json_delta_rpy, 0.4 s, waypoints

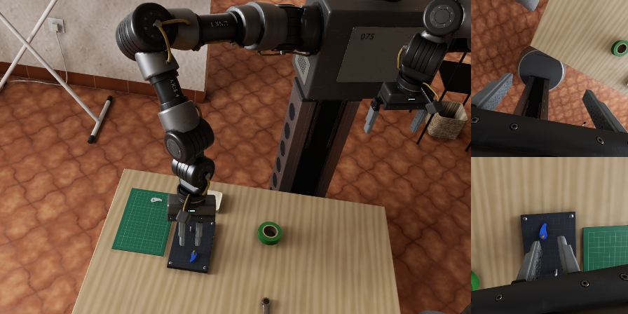R 437 -509 59, 26 -2 -97, -9 -100 0, 26. L 317 -22 304, 0 0 -100, 0 -100 0, 110. Camera 1100 -600 1046, -68 18 -72, 15 98 10

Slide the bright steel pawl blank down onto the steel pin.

{"right": {"position": {"x": -54.7, "y": -26.3, "z": -1.1}, "rotation": {"roll": -0.3, "pitch": 0.2, "yaw": 30.3}}, "left": {"position": {"x": -0.4, "y": -0.5, "z": 0.2}, "rotation": {"roll": 0.0, "pitch": -0.1, "yaw": 0.0}}}
